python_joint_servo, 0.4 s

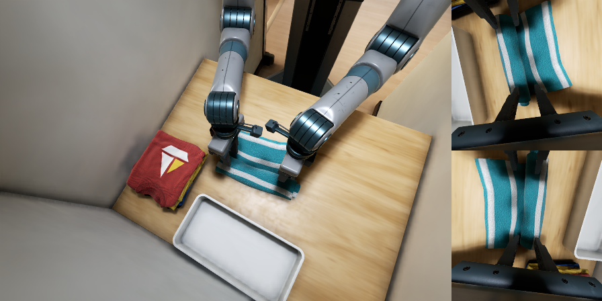R joints 17 1 -12 92 4 -100 -69, 589 -169 72, 14 2 -99, 98 -15 14, 41. L joints 22 -6 -26 83 4 -97 -71, 588 9 73, 13 -7 -99, -98 15 -14, 41. Torso joints 920. Camera 789 -23 812, -27 -21 -94, -31 94 -12
right.servo_j([0.298, 0.020, -0.206, 1.604, 0.067, -1.748, -1.207])
right.gripper.move(0.041)
left.servo_j([0.379, -0.110, -0.450, 1.453, 0.074, -1.691, -1.247])
left.gripper.move(0.041)
torso.move(0.920)

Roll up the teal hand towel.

right.servo_j([0.145, 0.038, -0.226, 1.794, 0.031, -1.729, -1.211])
right.gripper.move(0.038)
left.servo_j([0.216, -0.084, -0.447, 1.665, 0.035, -1.679, -1.159])
left.gripper.move(0.038)
